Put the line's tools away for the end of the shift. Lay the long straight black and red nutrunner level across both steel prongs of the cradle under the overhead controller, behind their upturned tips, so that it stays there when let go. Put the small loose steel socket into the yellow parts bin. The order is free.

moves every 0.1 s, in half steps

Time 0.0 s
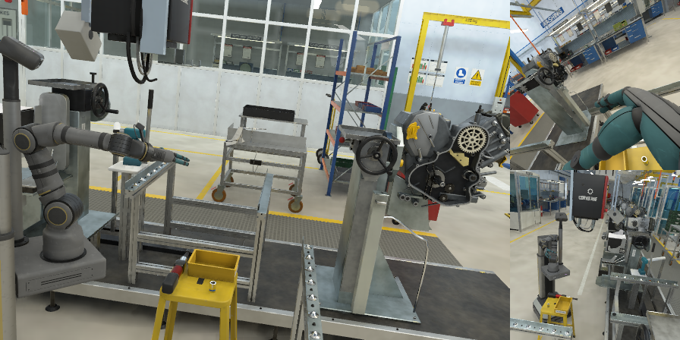C514 R440585613522530593596512474081t513490603i518589604m503590605e328577590

R502500501
R510514499497504503500t500505501i500495501m500495500
R521538500491512507500
R535568499484520511500t500504501i500495501m500495500
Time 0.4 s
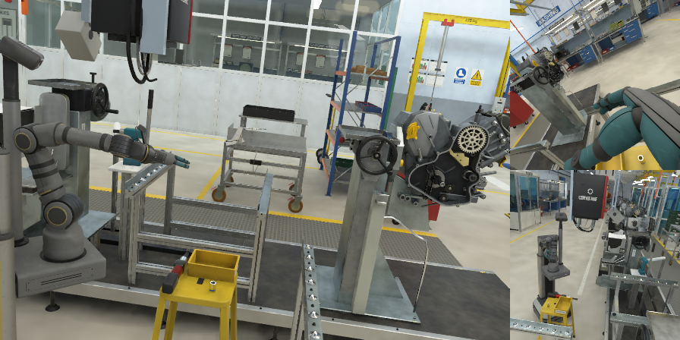C514 R442589613525533591594513470078t513494604i518584605m503585605e328577591

R546594500478526512500t500506500i500495500m500495500
R553610498477530515500m500495500
R556620499475532515500t500505501i500498500m500499500
R556624499477532513500t500517501i500490501m500494500
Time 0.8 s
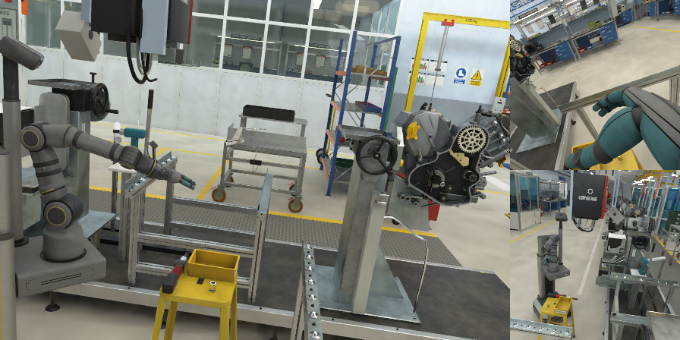C514 R452608613536547580586516452069t513499605i518580605m503581605e333575593

R554626500477532513500t499500500i500499500m500499500
R551628498480532510500t500497499i500501500m500499500
R549628499480532510500t500492499
R548630501483530507500
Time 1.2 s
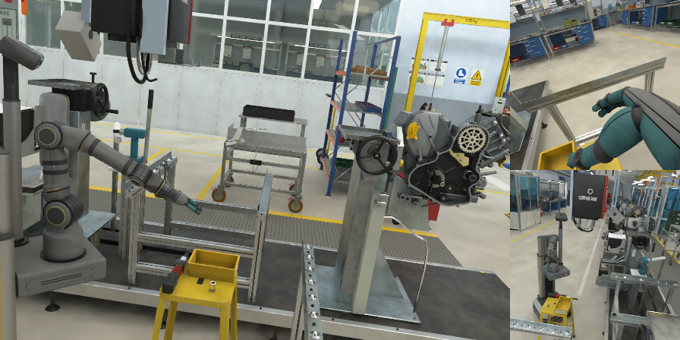C514 R461630612546559566575514435067t512500605i518579606m503580605e343572594

R546630502485528504500
R544632500486526502500
R542634501486526502500
R541636499489526499500
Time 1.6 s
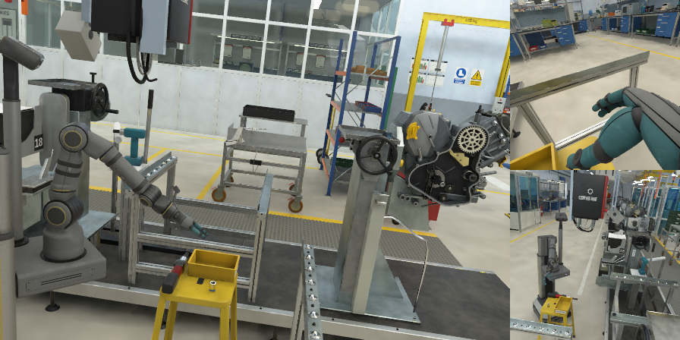C514 R468653612554565553564509424068t512499605i518580606m503580605e362572594

R538636502491524498500
R537636500493524496500
R534636503495522495500
R532634502494520493500
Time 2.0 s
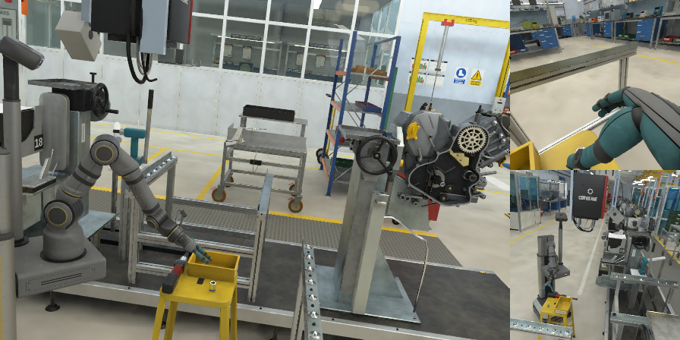C514 R475676612562566542553504415068t512499605i518580606m503580605e386580595

R527628501495518491500
R523612500497516490500
R519592501498512492500
R513562501498508494500
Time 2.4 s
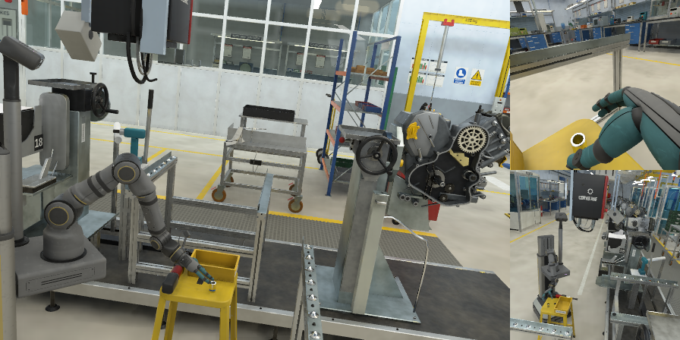C514 R479693611568564536546501411068t512499605i518580606m503580605e404595598

R506532500
hold
hold
R500502500i500501500m500499500
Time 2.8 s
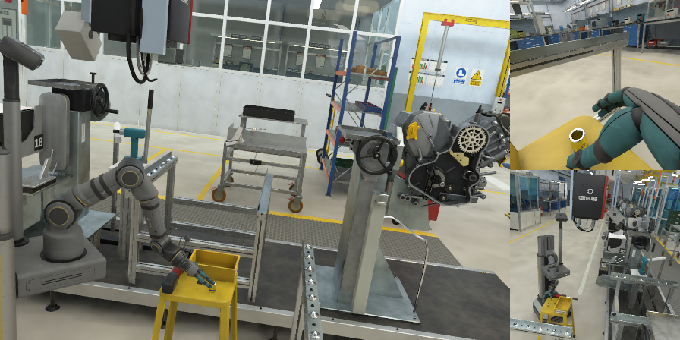C514 R480697611570563534544500410068t512499605i518580606m503580605e407599599

R507512504t500504500i500497500m500495500
R517526508
R522534511t500504500m500495500e523534500
R522534511t500504500i500497500m500495500
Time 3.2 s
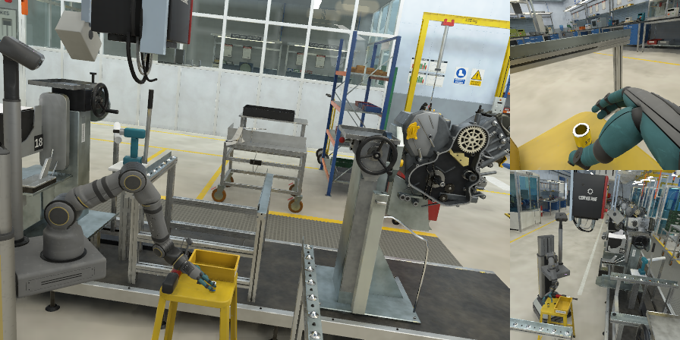C514 R482701613570563534544500410060t513503605i518577606m504575605e409603600

R519530509t500504500i500497500m500495500
R517528508t500504500m500495500
R512518505t500504500i500497500m500495500
Rt500504500i500497500m500495500
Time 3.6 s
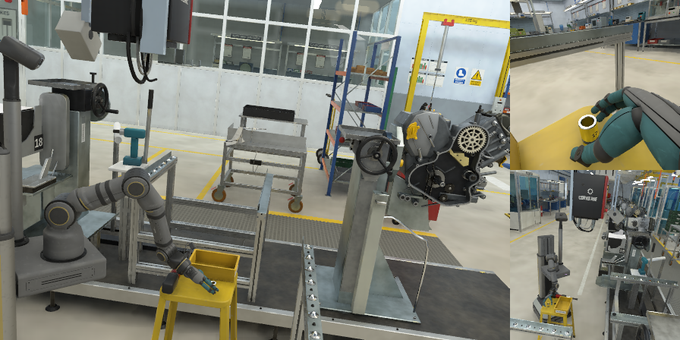C514 R485706614570563534544500410052t513507605i518574606m504569605e412608600

R502502501t500504500m500495500
Rt500504500i500497500m500495500
Rt500504500i500497500m500495500
Rt500504500i500496500m500495500
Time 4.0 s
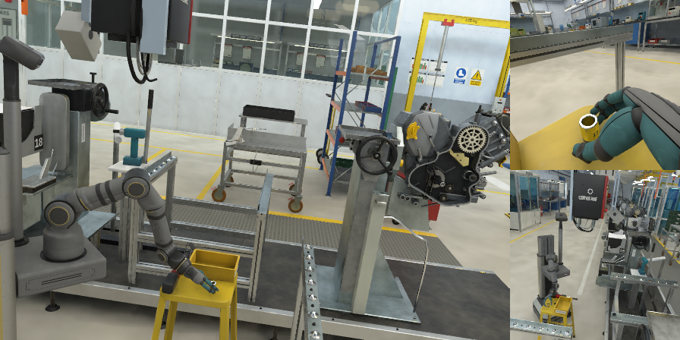C514 R485706614570563534544500410043t513511605i518570606m504563605e412608600

Rt500504500m500495500
Rt500504500i500496500m500495500
Rt500504500i500495500m500495500
Rt500504500i500495500m500495500
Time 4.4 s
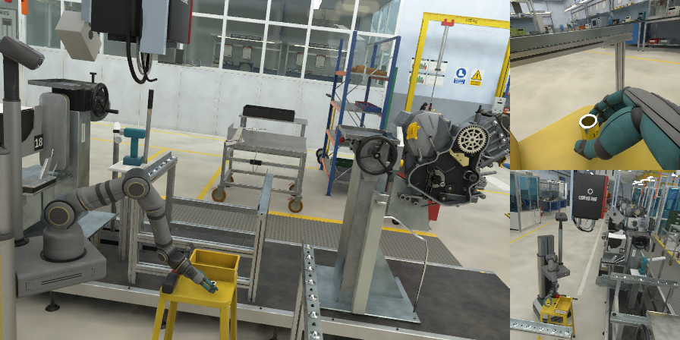C514 R485706614570563534544500410032t513516605i518565606m504557605e412608600

Rt500505500i500494500m500495500
Rt500505500i500494500m500495500
Rt500505500i500493500m500494500
Rt500500499i500493500m500499500
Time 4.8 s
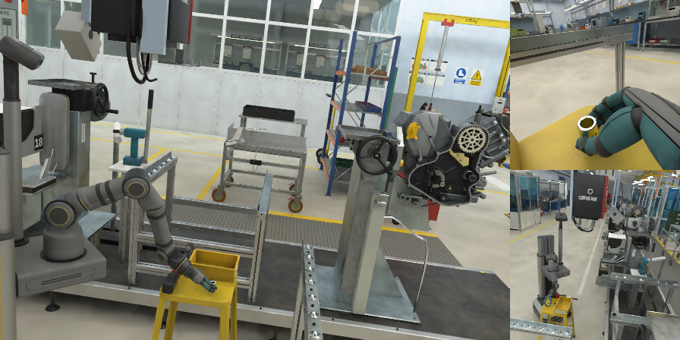C514 R485706614570563534544500410023t513519605i518558606m504553606e412608600

Ri500493499m500500499
Ri500493500
Ri500494500
R500496500i500497500
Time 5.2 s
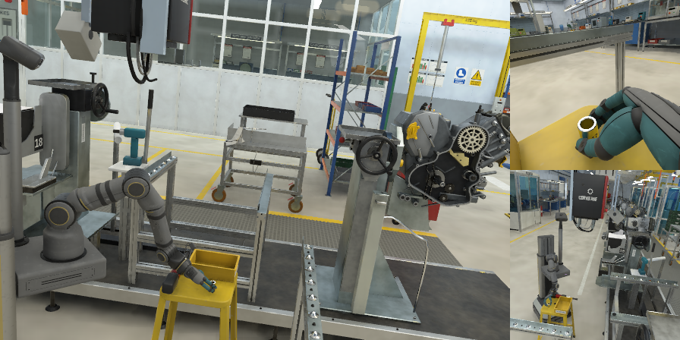C514 R485706614570563534544500410022t513518604i518552606m504554605e412608600

R500478500501502502500t500505500i500498499m500498500
R500456500t501510499i500496498m500497499
R500430500501504502500t501513498i500494498m500496499
R501412504499504502500t501510498i500495498
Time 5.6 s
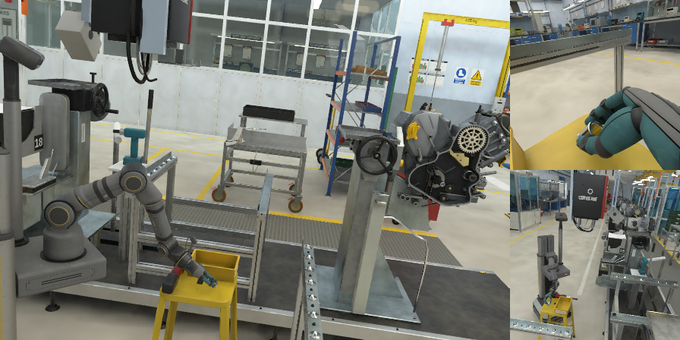C514 R485700614570563534544500410017t513521604i518549605m503553605e410603600

R504404522499506502500t501510498i500494498m500493498
R509412547497508505500
R513444577497510505500
R516476603498510507500t500510498
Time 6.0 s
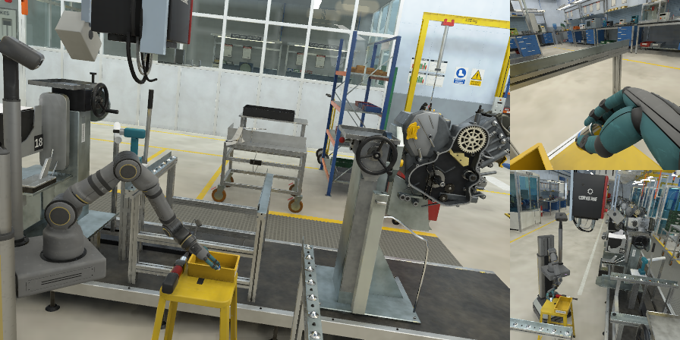C514 R486685620570565530540500408015t513522604i518547604m503552606e403595603

R518502617498510507500
R519510621499510504500
R520512617499510504500
R517512607499510504500
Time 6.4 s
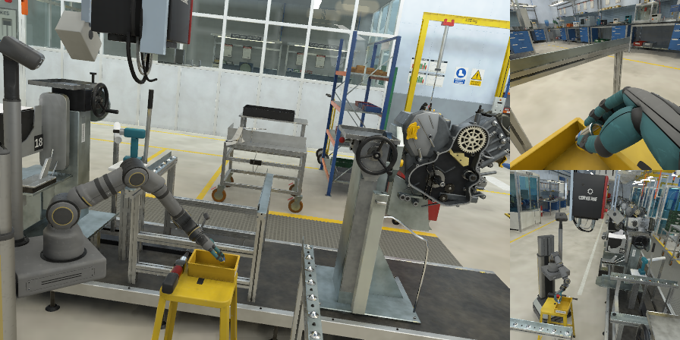C514 R489686641569568525534500406015t513522604i518547604m503552606e406603613

R515510589
R512506572499506502500
R508502543
R503500520m501493497
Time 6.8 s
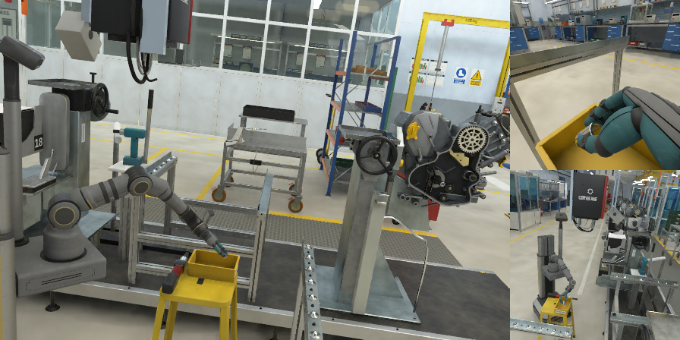C514 R492688654569570521529500404015t513522604i518547604m503552606e408612620

hold
hold
R501512498498498509500
R501526496495500518500
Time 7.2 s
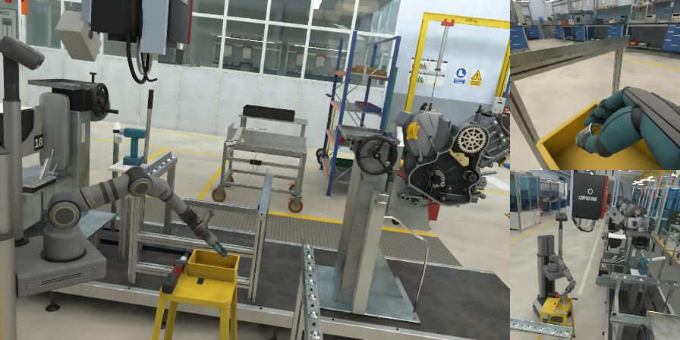C514 R492689654567571521530500405015t513522604i518547604m504552606e408613621

R502540493492500525500
R502544493491500527500
R502546493492500529500
R502544493492500529500
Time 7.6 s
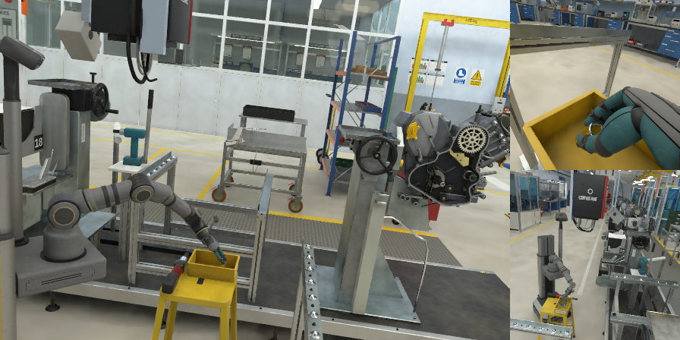C514 R491697653554582517530500404015t513522604i518547604m504552606e410619621

R500538494492500525500
R503528495495498518500t499511497i499497499m500492497
R501516496497500511500
hold
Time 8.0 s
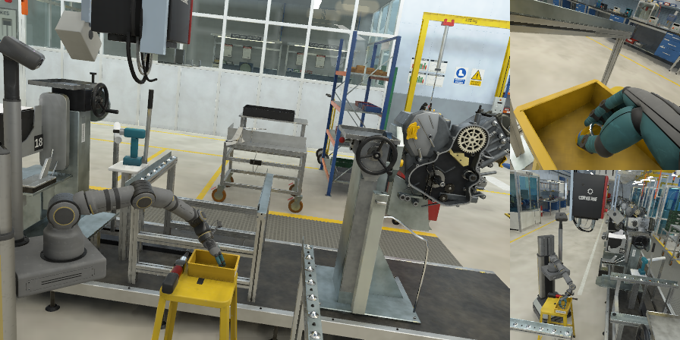C514 R491702652545588514530500405015t513522604i518547604m503552606e412625621

R499502498501500502500
R500500500
hold
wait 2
Rt500505499i500499500m500496499
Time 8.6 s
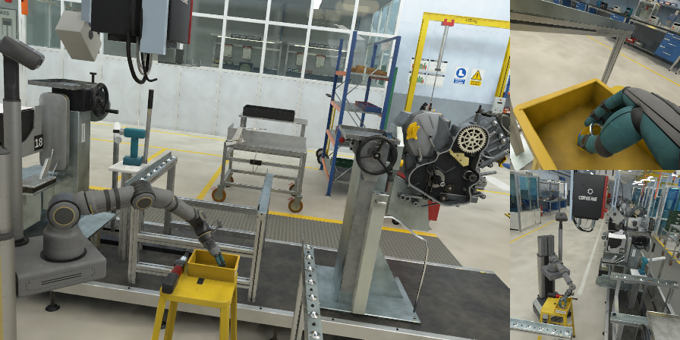C514 R491702652545588514530500405015t513522604i518547604m503552606e412625621

Rt501500500i500499500m500499500
Rt500499500i500501500m500501500
Rt500498500i500502500m500502500
Rt500498500i500503500m500503500
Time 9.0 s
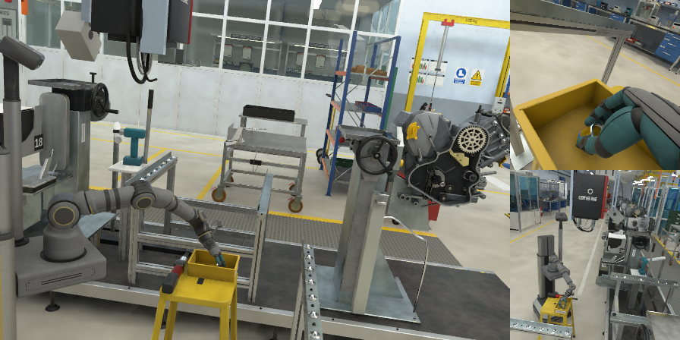C514 R491702652545588514530500405019t513520604i518549605m503554606e412625621

Rt500497500i500503500
Rt500493500i500512500m500509499
Rt500488500i500517501m500514499
Rt500484500i500521501m501516500
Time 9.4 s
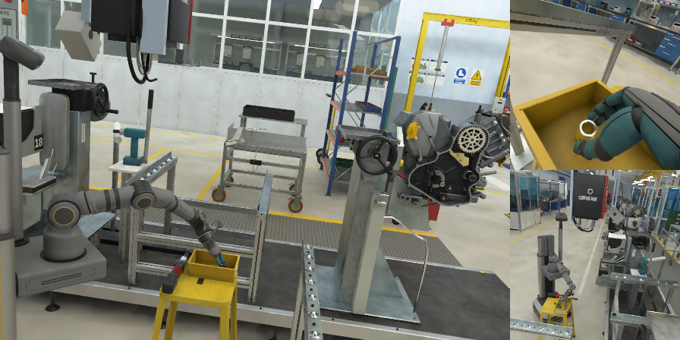C514 R491702652545588514530500405039t513512605i518562605m503565606e412625621

Rt500482500i500521500m501518500
Ri500516500m501514500
Rt500493499
Rt500498500
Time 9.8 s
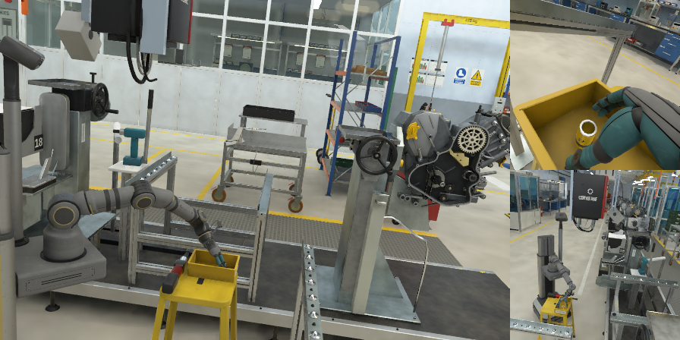C514 R491702652545588514530500405072t513497604i518582606m504581606e412625621

hold
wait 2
R498488499
R496470499
R491442496
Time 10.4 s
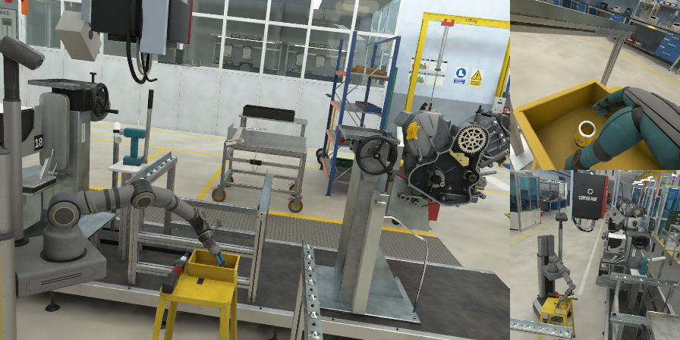C514 R491701652545588514530500405072t513497605i518582606m504581606e412624621

R486414494
R476410490494492500500
R463430485486478502500
R453460480480466503500
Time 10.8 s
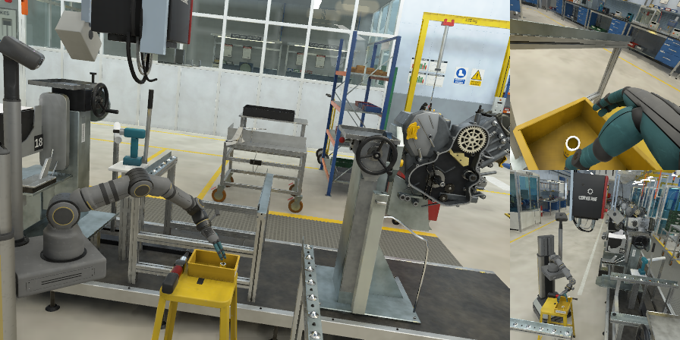C514 R487687651544589514534497406072t513497605i518582606m504581606e409611617

R450482477478460502500e476434467
R451492474476460503500
R452498476476460503500
R452498476476460503500
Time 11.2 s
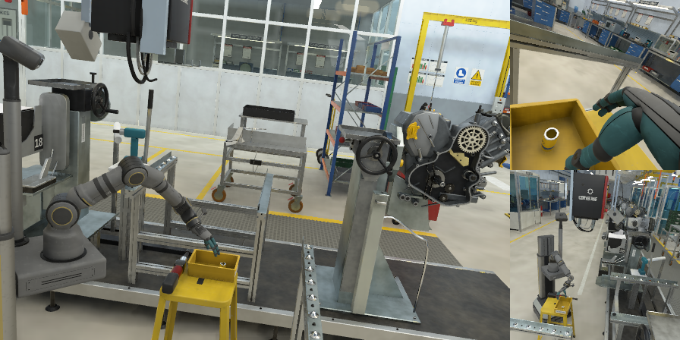C514 R479685647540591511556486418072t513497605i518582606m504581606e405600612

R452500478476458503500
R452500478476458503500
R452500478476460505500
R452500478476460505500
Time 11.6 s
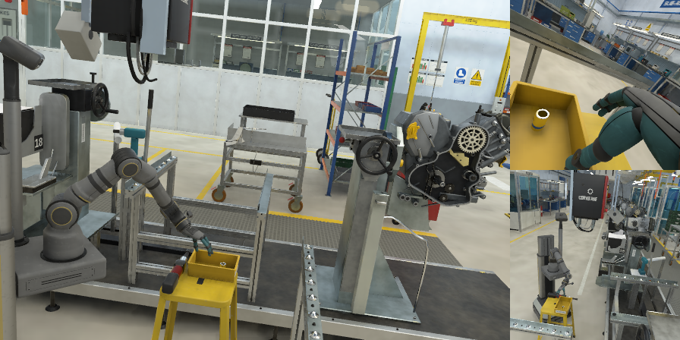C514 R470685643537593508574476438072t513497605i518582606m504581606e399593609

R454500477476458503500
R452500478476458503500
R452498478476458503500
R450498479476460503500
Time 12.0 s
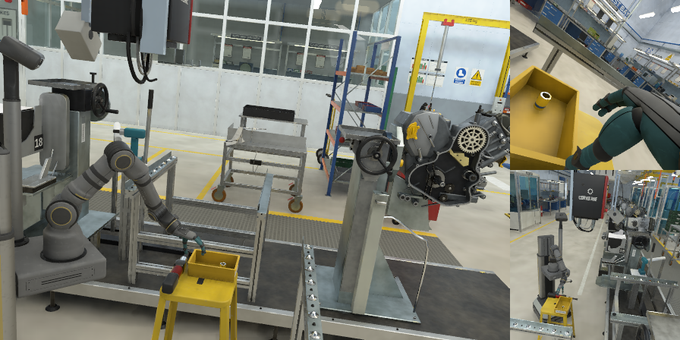C514 R462685639534594503587470462072t513497605i518582606m504581606e394587606

R452500478476460503500
R447514475478464502500
R441538473482470503500
R441556473488480503500e520514497
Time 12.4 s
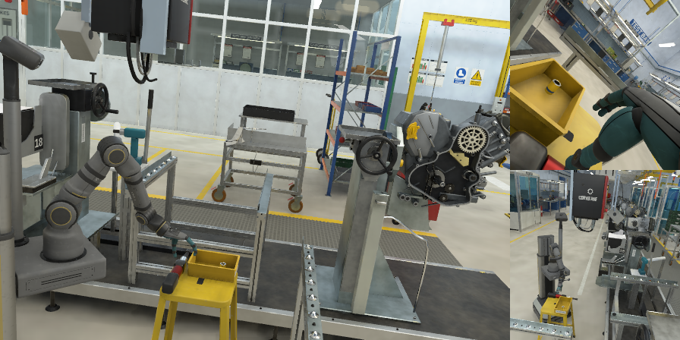C514 R453687635533594498593467486072t513497605i518582606m504581606e390583604

R450562477
R467548484498496501500
R483528492
hold
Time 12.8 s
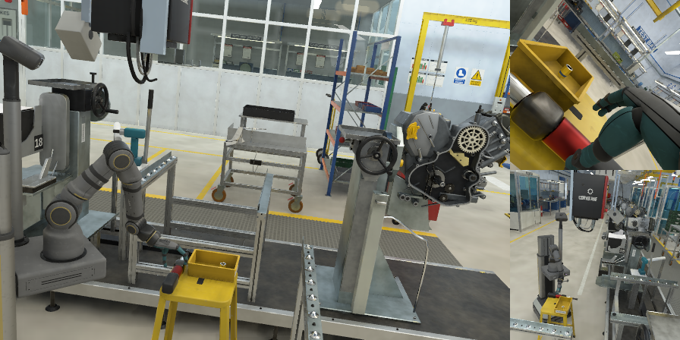C514 R446696631532595497594467492072t513497605i518582606m504581606e395587605

hold
R500500500
hold
R502506499t500504500i500496500m500496500
R504518501
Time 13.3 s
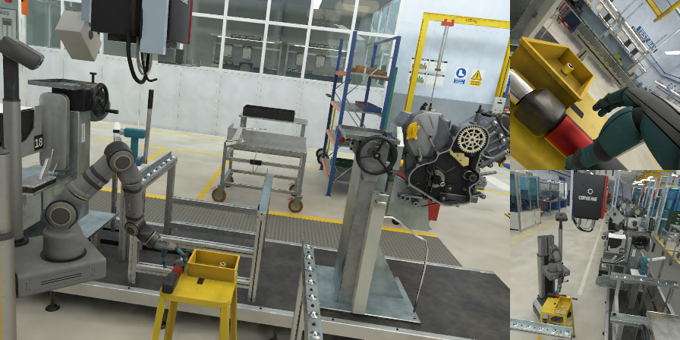C514 R445696631532595497594467492071t513497605i518581606m504581606e395588605

R506530500m500496500
R506536500t499503500i500497500m500495500
R506536500t499503500i500497500
R506532500t500503500i500497500m500495500
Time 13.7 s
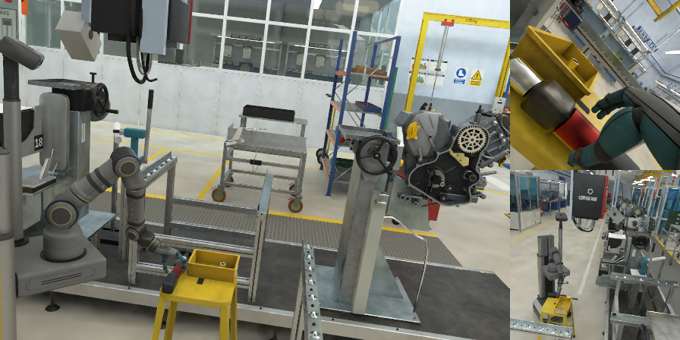C514 R446702631532595497594467492060t513502605i518576606m504574606e400592607

R506526500t500503500i500497500m500495500
R506520500t500503500i500497500m500495500
R504516499t500503500i500497500m500495500
Rt500503500i500497500m500495500
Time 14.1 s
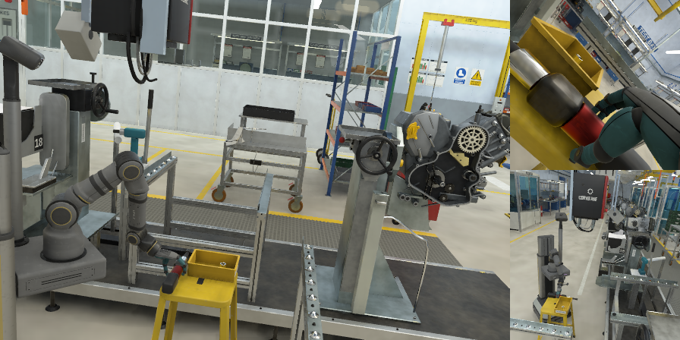C514 R447706631533595497594467492052t513505605i518572606m504569606e403596608

Rt500503500i500497500m500494500
Rt500504500i500496500m500494500
Rm500494500
Rt500504500i500496500m500499500
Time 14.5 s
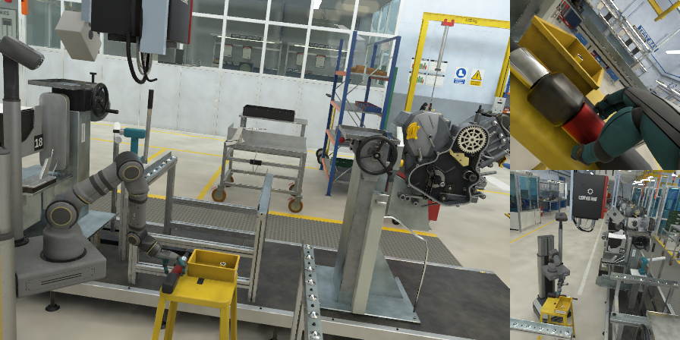C514 R447706631532595497594467492044t513509605i518568606m504563606e403596608

Rt500504500i500495500
Rt500504500i500495500
Rt500505500i500494500
Rt500505500i500494500
Rt500506499i500495499m500497499
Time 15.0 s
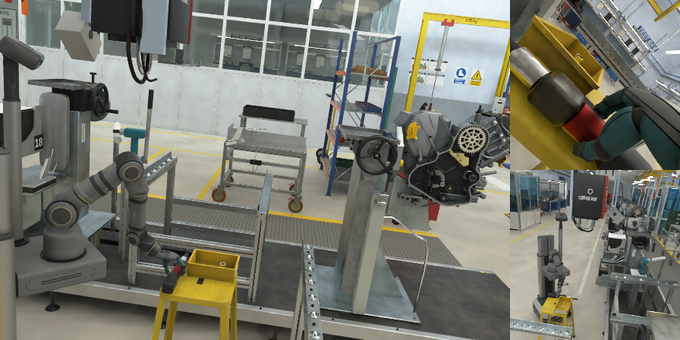C514 R447706631532595497594467492037t513513605i518562606m504563606e403596608

Rt501519496i500487497m500492498
Rt503532490i499479493m500487496
Rt504535488i499476492m500487496
Rt504536487i499475491m500485495
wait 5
R499494498
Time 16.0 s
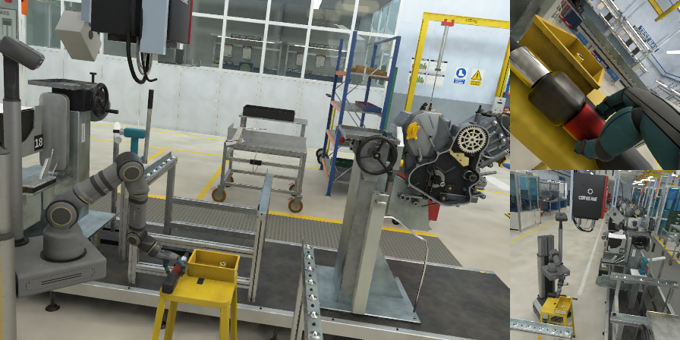C514 R447707632532595497594468492034t512515605i516561605m504562605e403597608

hold
hold
hold
R500494500
R500486500e499490496
